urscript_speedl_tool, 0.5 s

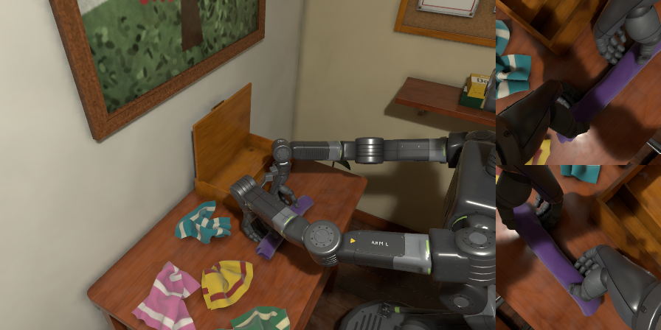R 158 947 943, 61 69 -39, -72 69 10, 32, tips 15 22 124, 21 71 126, 4 66 127, -13 68 123, -30 68 111. L 77 947 816, 61 69 -39, 40 -69 -60, 47, tips 15 -15 125, 21 -80 126, 4 -75 124, -13 -76 122, -28 -75 110. Camera 982, 0 62 78, 100 0 0

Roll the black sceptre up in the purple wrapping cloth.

speedl(in_tool([0.001, -0.004, -0.003, -0.03, -0.01, 0.00]), a=5) # right
rq_move(105) # right
set_thumb([0.000, -0.003, -0.001]) # right
set_index([0.000, 0.003, 0.000]) # right
set_middle([0.002, 0.007, -0.003]) # right
set_ring([0.003, 0.002, -0.004]) # right
set_little([0.000, 0.009, 0.000]) # right
speedl(in_tool([0.003, 0.004, -0.004, 0.02, 0.00, 0.00]), a=5) # left
rq_move(99) # left
set_thumb([0.001, -0.005, 0.002]) # left
set_index([0.000, 0.003, 0.000]) # left
set_middle([-0.002, -0.008, -0.001]) # left
set_ring([-0.002, -0.009, 0.000]) # left
set_little([0.002, -0.011, -0.002]) # left
